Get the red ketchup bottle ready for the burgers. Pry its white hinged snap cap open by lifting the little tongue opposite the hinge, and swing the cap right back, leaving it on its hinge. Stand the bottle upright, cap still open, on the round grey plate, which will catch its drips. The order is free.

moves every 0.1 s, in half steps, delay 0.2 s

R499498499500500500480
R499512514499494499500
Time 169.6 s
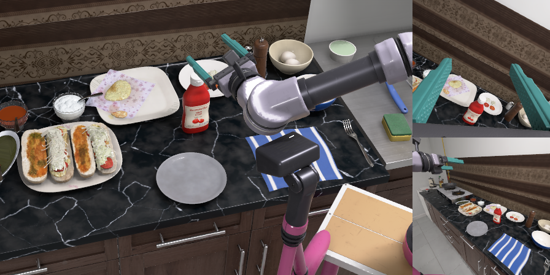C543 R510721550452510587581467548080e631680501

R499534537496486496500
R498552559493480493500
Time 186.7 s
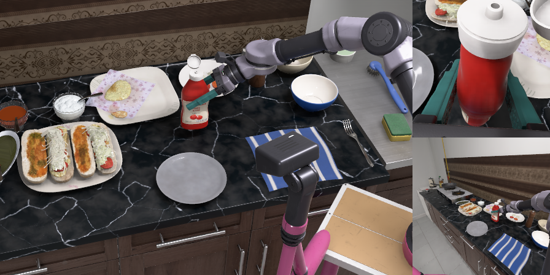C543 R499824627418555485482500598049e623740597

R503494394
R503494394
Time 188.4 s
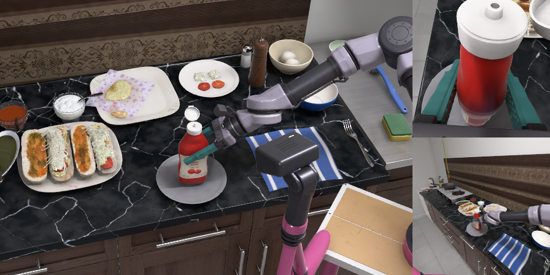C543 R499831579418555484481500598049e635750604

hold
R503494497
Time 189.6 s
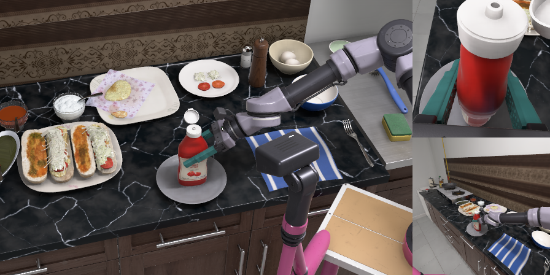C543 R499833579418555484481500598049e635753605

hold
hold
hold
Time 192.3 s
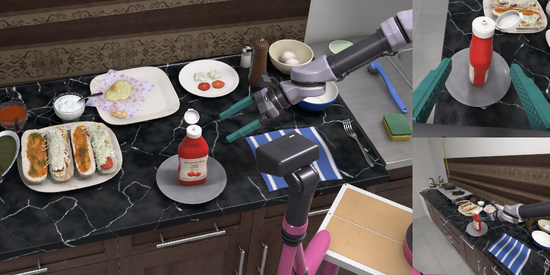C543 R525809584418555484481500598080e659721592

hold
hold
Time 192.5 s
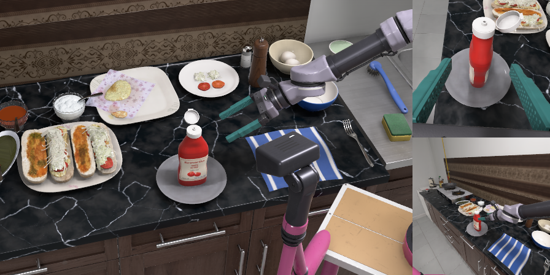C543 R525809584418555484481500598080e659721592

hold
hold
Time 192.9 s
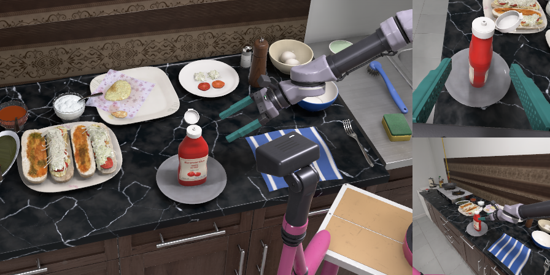C543 R525809584418555484481500598080e659721592

hold
hold
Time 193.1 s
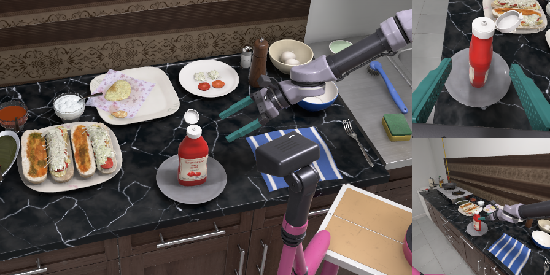C543 R525809584418555484481500598080e659721592

done
